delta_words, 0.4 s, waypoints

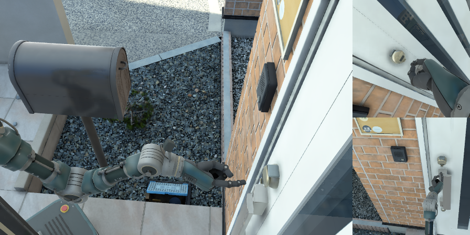R 151 819 463, 87 13 47, 45 14 -88, 0, tips 33 78 95, 29 110 122, 5 40 64, -10 38 59, -22 37 54. Camera 2059, 0 79 61, 100 0 0

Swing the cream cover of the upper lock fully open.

R right 10 near 2t500500500i500501500m500500501l501500501
